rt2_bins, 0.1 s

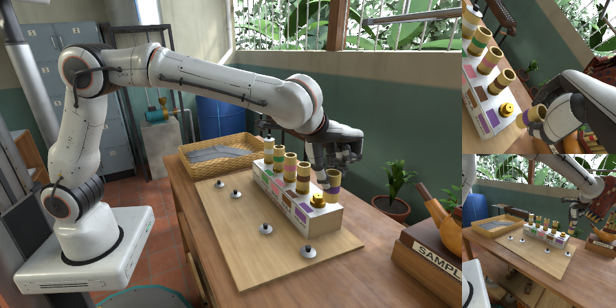R 760 9 217, 22 -3 -97, 68 72 14, 34, tips 22 35 177, 34 91 178, 8 91 179, -14 59 80, -31 59 73. Base. Camera 518 -566 568, -3 91 -42, 100 0 -7

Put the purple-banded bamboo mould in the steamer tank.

0 124 138 128 128 127 141 219 128 128 128 128 128 128 128 128 128 128 128 128 128 128 128 128 128 128
